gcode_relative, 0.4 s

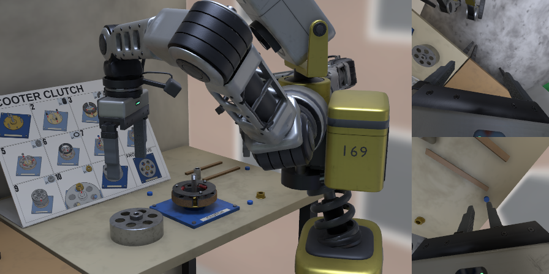R 271 -566 68, 0 0 -100, 25 -97 0, 28. L 319 248 296, 0 0 -100, 0 100 0, 110. Base. Camera -76 1138 618, 26 -92 -28, -96 -27 -1

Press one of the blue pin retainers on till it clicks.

T1 G91 G1 X-4.1 Y-14.1 Z-20.8
